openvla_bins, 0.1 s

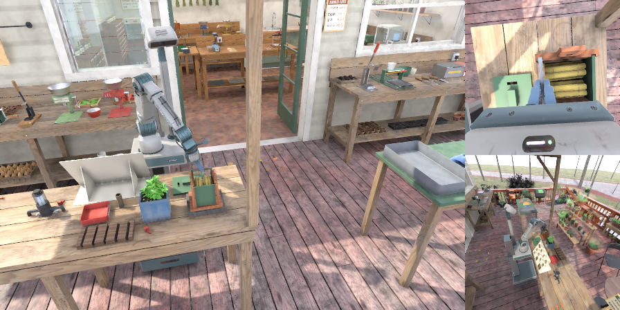R -165 73 1533, 34 78 53, 20 49 -85, 6. Base. Camera 1034, -3 -86 -51

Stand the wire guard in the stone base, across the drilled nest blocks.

127 134 132 128 128 128 0 128 128 128
